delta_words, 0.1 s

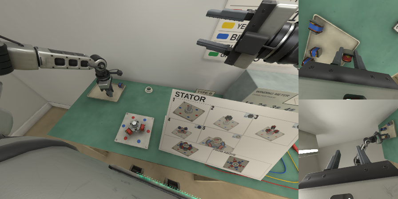R 145 84 294, -79 0 62, 0 100 -1, 50. L -241 463 428, 0 100 1, 10 1 -100, 31. Base. Head 18 51. Camera 1302, 0 78 63, 100 0 0

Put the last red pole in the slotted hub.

R right 0 L right 10 up 41 near 11 ccw 6 close 31 B500500500
